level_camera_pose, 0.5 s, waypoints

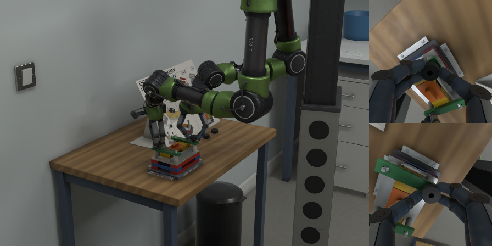R 31 731 1913, 6 100 3, 100 -6 1, 21, tips 0 -20 145, 12 18 146, -12 18 146. L -99 732 1856, 6 100 -2, -32 3 95, 20, tips 0 20 145, 12 -16 145, -12 -18 146. Base. Camera 848, 0 34 94, 100 0 0
R508683728506600503600494501021t500500500i500500500m500500500 L475683714506600498468503595020t500500500i500500500m500500500 B500500500

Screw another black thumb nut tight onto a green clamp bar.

R508684728504600500599496483006t500509498i500491497m500495499 L475683714502600497486504599005t500491497i500505499m500508497
